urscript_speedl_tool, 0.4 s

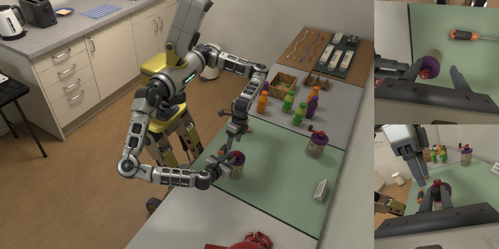R 187 918 778, 63 24 74, 76 0 -65, 20. L 211 916 867, -9 99 -13, 64 16 75, 70. Base. Camera 1079, 0 68 74, 100 0 0

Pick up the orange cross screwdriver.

speedl(in_tool([0.000, 0.000, 0.000, 0.00, 0.00, 0.00]), a=5) # right
rq_move(210) # right
speedl(in_tool([0.086, 0.080, 0.070, 0.34, 0.12, -1.81]), a=5) # left
rq_move(93) # left
set_base([0.000, 0.000, 0.000])
